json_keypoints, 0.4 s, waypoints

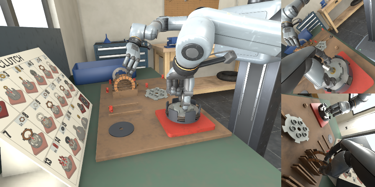R 627 -156 119, 49 -10 -87, 21 98 0, 5, tips 25 27 124, 25 62 124, 6 35 76, -12 33 68. L 558 165 85, 0 -1 -100, 28 96 -1, 28, tips 17 -16 123, 26 -77 125, 6 -44 75, -13 -40 67. Base. Camera 849 541 310, -35 -86 -38, -92 40 -6
{"right": {"points": [568.7, -143.7, 223.2, 624.8, -168.4, 119.2, 629.9, -144.1, 119.2], "thumb": [24.9, 26.9, 124.5], "index": [24.8, 61.6, 124.2], "middle": [5.6, 34.9, 76.4], "ring": [-12.4, 32.9, 67.8]}, "left": {"points": [558.7, 165.4, 204.7, 565.0, 187.5, 84.6, 551.4, 141.5, 84.9], "thumb": [17.1, -15.7, 123.5], "index": [26.3, -76.7, 124.8], "middle": [5.6, -43.7, 74.9], "ring": [-13.1, -40.1, 66.9]}, "base": [0.0, 0.0, 0.000]}

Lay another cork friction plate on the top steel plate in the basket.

{"right": {"points": [568.6, -143.5, 223.3, 625.1, -165.8, 119.3, 629.2, -146.3, 119.3], "thumb": [24.4, 38.4, 124.0], "index": [23.8, 54.6, 123.8], "middle": [5.6, 35.0, 76.3], "ring": [-12.7, 33.1, 67.5]}, "left": {"points": [557.7, 165.3, 204.7, 564.3, 187.4, 84.5, 550.5, 141.4, 84.9], "thumb": [17.0, -15.4, 123.5], "index": [26.0, -76.5, 124.9], "middle": [5.6, -43.7, 75.7], "ring": [-13.1, -39.4, 66.9]}}
